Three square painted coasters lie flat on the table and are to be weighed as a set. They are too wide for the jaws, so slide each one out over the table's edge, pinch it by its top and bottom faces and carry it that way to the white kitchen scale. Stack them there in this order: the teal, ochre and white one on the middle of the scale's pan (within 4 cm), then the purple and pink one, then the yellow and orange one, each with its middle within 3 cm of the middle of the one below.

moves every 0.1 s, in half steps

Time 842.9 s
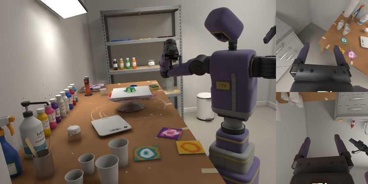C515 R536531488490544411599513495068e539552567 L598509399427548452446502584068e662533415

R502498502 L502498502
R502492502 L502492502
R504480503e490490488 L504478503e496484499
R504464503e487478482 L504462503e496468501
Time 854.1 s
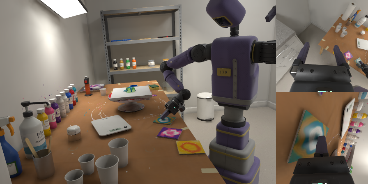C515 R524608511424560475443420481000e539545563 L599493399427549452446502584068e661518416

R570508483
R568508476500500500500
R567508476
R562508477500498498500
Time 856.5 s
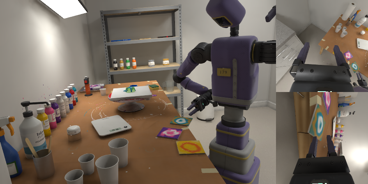C515 R561603514419535452470406483026e559562567 L599493399427549452446502584068e661518416

hold
hold
hold
R500504500497500504500
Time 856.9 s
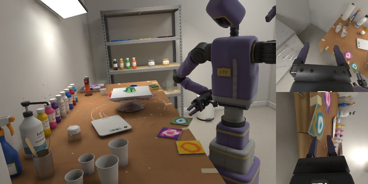C515 R561603514419534452470406483026e559563567 L599493399427549452446502584068e661518416

R502508500494498509503
R504516503489496517500
R506522503484494522505
R504524501484494526500e534524491
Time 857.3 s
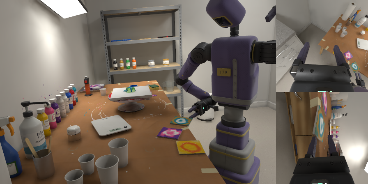C515 R561607514417518447485402491031e563566566 L599493399427549452446502584068e661518416

R502524500484494526500e540524492
R496520497487496520500
R489514492492496515500
R478506484495498507500
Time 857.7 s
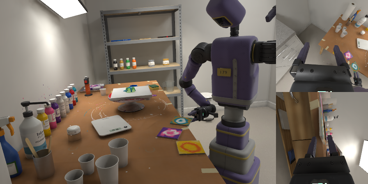C515 R560611512418501443499400500031e568571563 L599493399427549452446502584068e661518416

R473502482
R478500486
R487500494
R494500499
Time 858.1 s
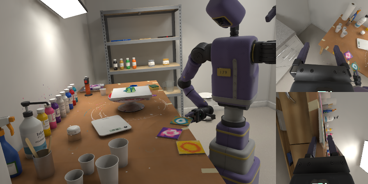C515 R555611509418501443499400500031e566571562 L599493399427549452446502584068e661518416

hold
hold
R502500500500500500469
hold
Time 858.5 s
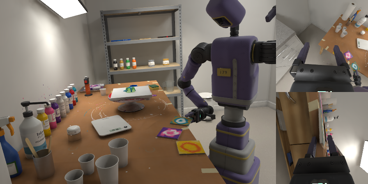C515 R555611509418501443499400500027e566571562 L599493399427549452446502584068e661518416

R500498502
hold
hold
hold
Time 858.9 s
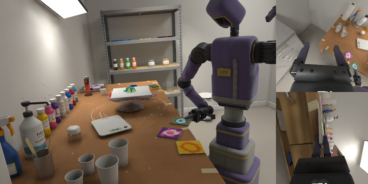C515 R555611509418500443499400500007e566571562 L599493399427549452446502584068e661518416

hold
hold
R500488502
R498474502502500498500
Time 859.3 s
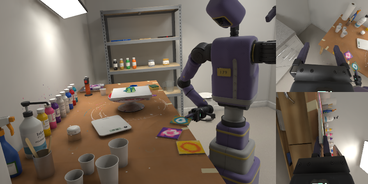C515 R555609509418502443499400499007e565570562 L599493399427549452446502584068e661518416

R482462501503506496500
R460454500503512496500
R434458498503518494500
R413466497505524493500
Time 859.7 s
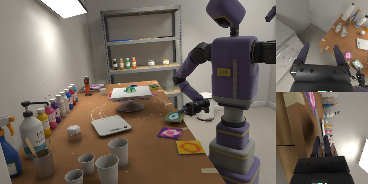C515 R544601508412508453493400496012e559564565 L599493399427548452446502584068e661518416

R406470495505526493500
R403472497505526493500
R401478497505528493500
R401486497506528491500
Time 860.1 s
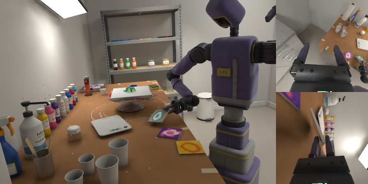C515 R522596507405515472486401494018e550559564 L598493399427549452446502584068e661518416

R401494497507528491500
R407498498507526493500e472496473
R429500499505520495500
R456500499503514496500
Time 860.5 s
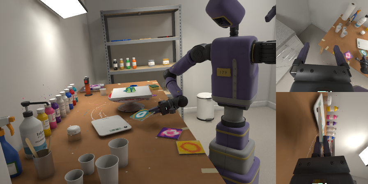C515 R504596506403521489479402492007e544557560 L598493399427549452446502584068e661518416

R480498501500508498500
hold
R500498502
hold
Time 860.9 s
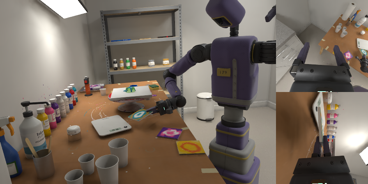C515 R502595506403522491478403492007e543557559 L599493399427548452446502584068e661518416

R498498502
R482494501502506498500
R460490500503512496500
R434488498505520495500
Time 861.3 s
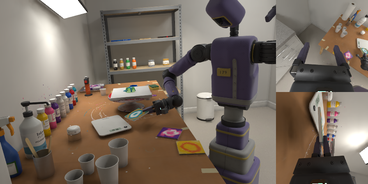C515 R496594506403525498476403492007e542557558 L599493399427549452446502584068e661518416

R411486498507526493500
R403490499506528491500
R403496497506528491500
R409498498507528491500
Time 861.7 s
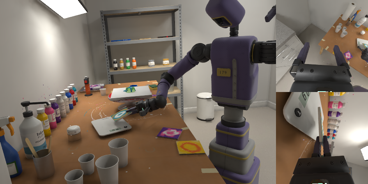C515 R474593505407531520467406493007e538560547 L598493399427549452446502584068e661518416

R417500497505526493500
R430502497505520495500
R443504499505516495500
R464510500503512496500
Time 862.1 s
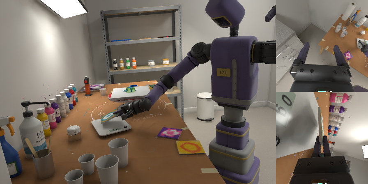C515 R459595505413534535462408496007e535561531 L598493399427549452446502584068e661518416

R482516499502506498500
R494516499
R500512500500502500500
R504506503
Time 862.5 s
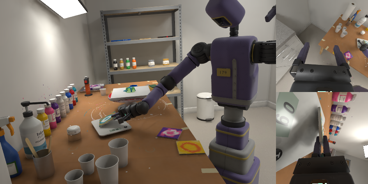C515 R457598505414534537461408496007e535561524 L598493399427549452446502584068e661518416

R504502503500500500540
R504502503500500500540
R502502502500500498540
R502500502498500498540
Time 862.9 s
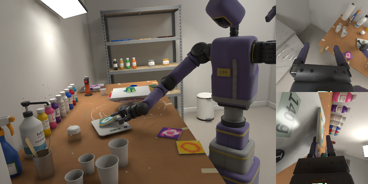C515 R457599505414534537461408495030e535561523 L598493399427549452446502584068e661518416

hold
hold
hold
hold
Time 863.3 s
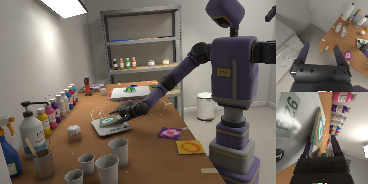C515 R457599505414535537461408496048e535561524 L598493399427549452446502584068e661518416

hold
hold
R506494501
hold
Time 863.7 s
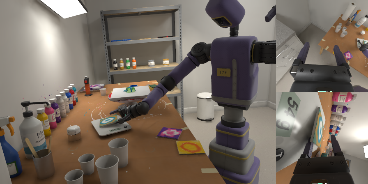C515 R457599504414535537461408496048e535561524 L598493399427549452446502584068e661518416

hold
hold
R502498502501500494500
R502500502502500486500
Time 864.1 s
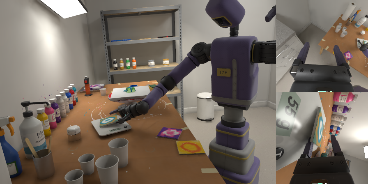C515 R457599505415537537458409495048e535561524 L598493399427549452446502584068e661518416

R502500500504500476500
R504500499505500468500
R516502499503500466500
R529500496503500468500
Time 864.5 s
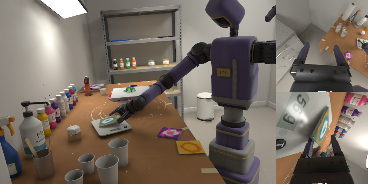C515 R459600504426555539438422493048e533559523 L598493399427549452446502584068e661518416

R537492498505500470500
R541482496503500470486
R548476489501494470500
R556474480498488471461
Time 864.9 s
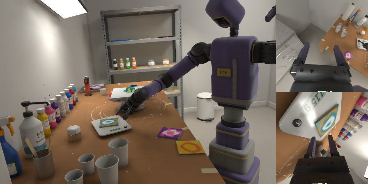C515 R468596501439570537422438489027e533558527 L598493399427549452446502584068e661518416

R570490468494482475500e501498522
R581506460489476478480
R586512455485474479500
R588512453485472479500
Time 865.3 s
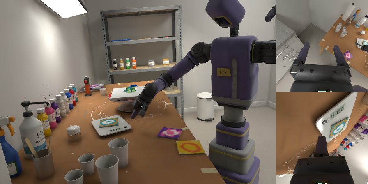C515 R486597492446582520416450478000e534559533 L599493399427549452446502584068e661518416

R588510453485472479500
R588508453485472479500
R591510451485472479500
R591516451485472481500
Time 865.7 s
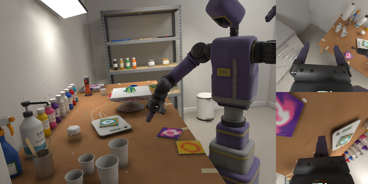C515 R505599481457590500416459465000e537562536 L599493399427549452446502584068e661518416

R590526453485472481500
R586532457485474479500
R566528466488480484500
R546520477491486491500
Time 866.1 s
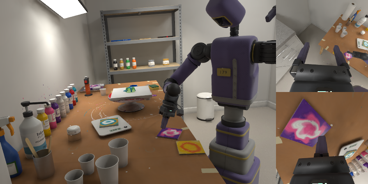C515 R521605472469594485418466453000e541567535 L599493399427549452446502584068e661518416

R524508490495492495500
R509502497
hold
hold
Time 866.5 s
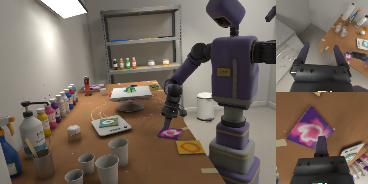C515 R523606471471594483419466452000e542568535 L599493399427549452446502584068e661518416

hold
hold
R499500504
R497500504
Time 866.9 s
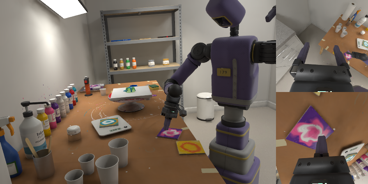C515 R523606471471594483419466452000e542568535 L599493399427549452446502584068e661518416

hold
R500500502
hold
hold
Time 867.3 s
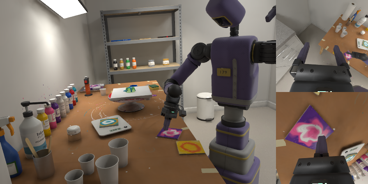C515 R522606471471594483419466452000e542568535 L599493399427549452446502584068e661518416

R507508505
R511518508
R507520507
R503518505
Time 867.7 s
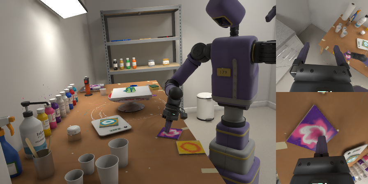C515 R524609472471594483419466452000e543568536 L599493399427548452446502584068e661518416

R507510509498494502500
R514510516496488501500
R522510528495480503500
R529510535493472505500
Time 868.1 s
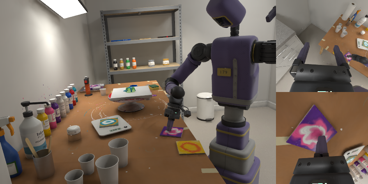C515 R528609476470592476426462444000e543567542 L599493399427549452446502584068e661518416

R531510537493468505500
R533510537493468505500
R534510540493468505500
R536510540493468505500
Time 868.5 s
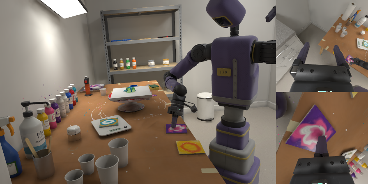C515 R534609483472589463444454431000e543560555 L599493399427549452446502584068e661518416

R536510540493468505500
R536510540493468505500
R534510540493468505500
R533510537493470503500
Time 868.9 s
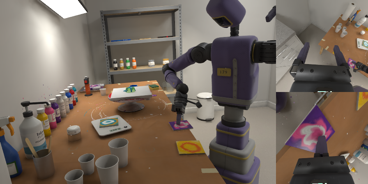C515 R542609491478584451464446424000e543550564 L599493399427548452446502584068e661518416

R528510531495476503500
R521508523498482502500
R514502516496492501500
R508494511493502503500
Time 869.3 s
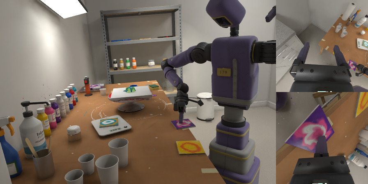C515 R546609494481582445473442423000e542543567 L599493399427549452446502584068e661518416

R508484511487510506500
R514480512480516509500
R520486513476520510500
R522492516474522512510
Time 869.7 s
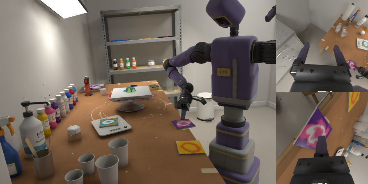C515 R549606497468571437468429437000e546543571 L599493399427549452446502584068e661518416

R524494518474522514506
R524494518473524516512e588536534
R527494518475524516500
R529492519477522519516
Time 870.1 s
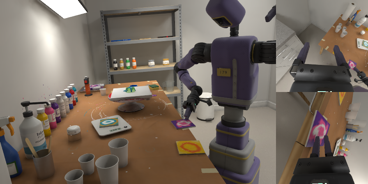C515 R554604501449553433468415458019e564550579 L599493399427549452446502584068e661518416

R531492519477522519500
R531492519479522519504
R524494514483516516500
R517496509488510510500
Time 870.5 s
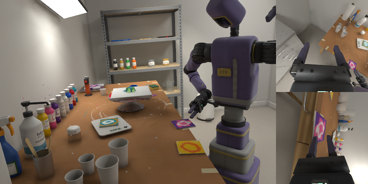C515 R560603504434537435474407474026e580554580 L599493399427549452446502584068e661518416

R507496505
R501498504498502502500
hold
hold
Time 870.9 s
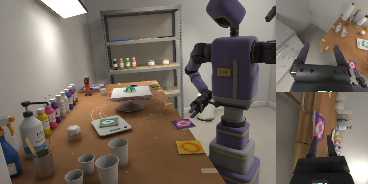C515 R561603504432535435475406476026e582554579 L599493399427549452446502584068e661518416

R501504504497502504500
R501510506493504509503
R503516509488508514500
R504522513485512520505
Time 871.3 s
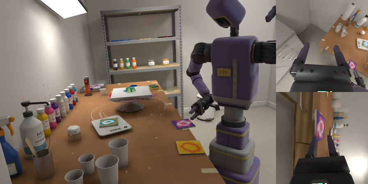C515 R561606506426524437482403484031e584557578 L599493399427549452446502584068e661518416

R504524513482514524500
R504524511480514523500
R497520506483512520500
R488514498488508514500
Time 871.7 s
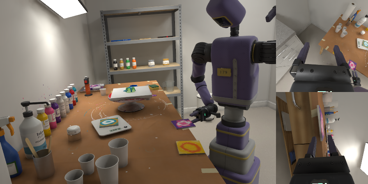C515 R561610507418503442497400498031e589566570 L599493399427549452446502584068e661518416

R479508491495504507500
R472502485
R476500486500502500500
R485500492
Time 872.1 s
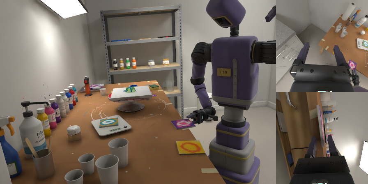C515 R556611504417500444500400500031e588569567 L599493399427549452446502584068e661518416

R492500497
hold
hold
R501500504500500500469
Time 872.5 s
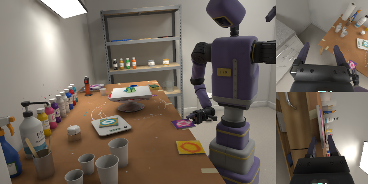C515 R556611503417500444500400500031e587569567 L599493399427549452446502584068e661518416

hold
R500498502
hold
hold
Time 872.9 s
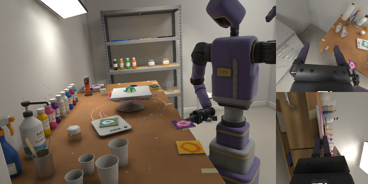C515 R556611503417500444500400500007e587569567 L599493399427549452446502584068e661518416

hold
hold
hold
R500488502
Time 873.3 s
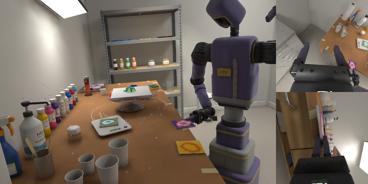C515 R556611503417500444499400500007e587569567 L599493399427549452446502584068e661518416

R498474502500500498500
R481460503501504496500
R459452504499512494500
R432456506497520491500
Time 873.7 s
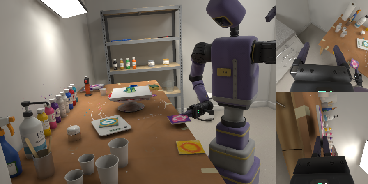C515 R549602504414505449495400500007e586565571 L599493399427548452446502584068e661518416

R412464506495524491500
R404468505495528491500
R402472507495530491500
R400480507495530491500
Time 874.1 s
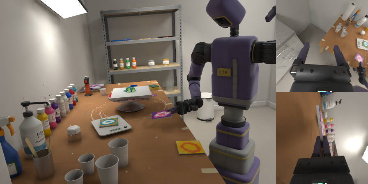C515 R528596504406510468488401504007e583566570 L599493399427549452446502584068e661518416

R400488507496530489500
R402494507496528489500
R408498508495528491500
R428500507495522493500
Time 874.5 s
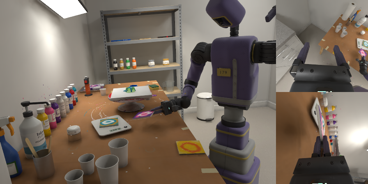C515 R507595505402517487482402511007e577573562 L598493399427549452446502584068e661518416

R453500505497514495500
R477500504498508498500
hold
R502498502
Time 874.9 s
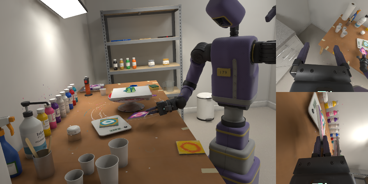C515 R502595506402519492481403513007e574575559 L599493399427548452446502584068e661518416

hold
R500496502
R494480501500502500500e486496500
R488458502500504500500e478494501
